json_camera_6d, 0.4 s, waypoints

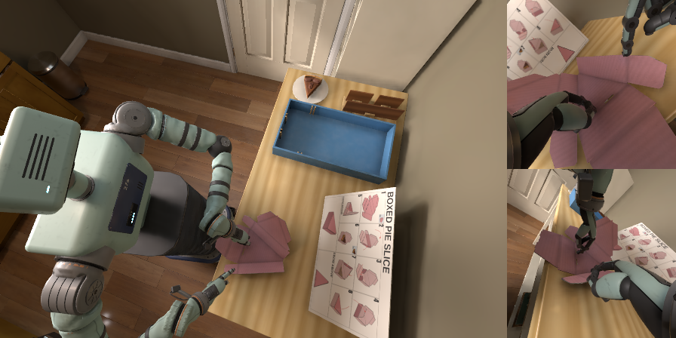R -108 397 838, 15 27 95, 81 -58 3, 0, tips 28 66 79, 24 93 102, 5 34 54. L -52 267 921, -7 31 95, -95 -31 3, 0, tips 28 -65 80, 21 -73 106, 4 -34 54. Base. Camera 971, -6 -34 -94
{"right": {"position": [-0.108, 0.397, 0.838], "rotation": [-0.559, -0.769, 0.311, 0.815, -0.579, 0.033], "gripper": 0.000, "thumb": [0.028, 0.066, 0.079], "index": [0.024, 0.093, 0.102], "middle": [0.005, 0.034, 0.054]}, "left": {"position": [-0.052, 0.267, 0.921], "rotation": [-0.301, 0.901, -0.314, -0.951, -0.308, 0.028], "gripper": 0.000, "thumb": [0.028, -0.065, 0.080], "index": [0.021, -0.073, 0.106], "middle": [0.004, -0.034, 0.054]}, "base": [0.000, 0.000, 0.000]}

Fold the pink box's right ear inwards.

{"right": {"position": [-0.069, 0.444, 0.854], "rotation": [-0.690, -0.663, 0.290, 0.700, -0.714, 0.032], "gripper": 0.000, "thumb": [0.028, 0.067, 0.079], "index": [0.024, 0.093, 0.102], "middle": [0.005, 0.034, 0.055]}, "left": {"position": [-0.052, 0.270, 0.932], "rotation": [-0.299, 0.904, -0.305, -0.949, -0.316, -0.006], "gripper": 0.000, "thumb": [0.028, -0.065, 0.080], "index": [0.026, -0.096, 0.100], "middle": [0.004, -0.034, 0.054]}, "base": [0.000, 0.000, 0.000]}
